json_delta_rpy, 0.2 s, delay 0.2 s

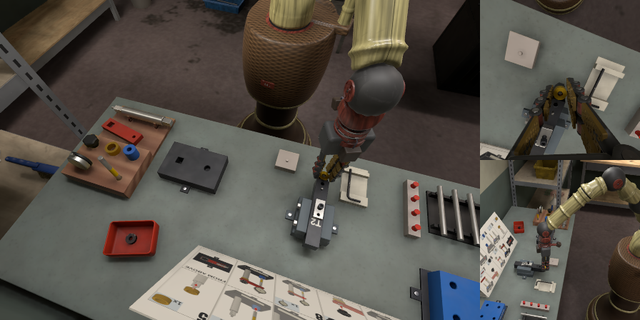R 588 323 73, -1 0 -100, -52 85 1, 26. Base. Camera 952 273 630, -45 -25 -86, -46 89 -1

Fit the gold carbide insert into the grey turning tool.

{"arm": {"position": {"x": 0.4, "y": 0.1, "z": 0.6}, "grip": 0.30}}
